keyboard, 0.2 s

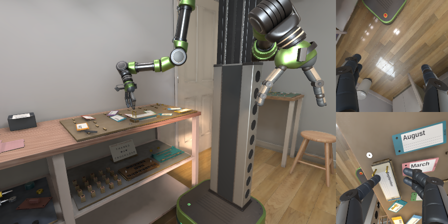R -230 190 1033, 4 100 4, -51 -1 86, 49, tips 0 -34 146, 12 33 147, -12 32 147. L 330 81 461, 0 100 0, 97 0 -24, 126, tips 0 75 145, 12 -74 147, -12 -74 147. Base. Camera 295, -1 22 98, 100 3 0

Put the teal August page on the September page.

R> a13 f1 w3 i2 e13 L> a1
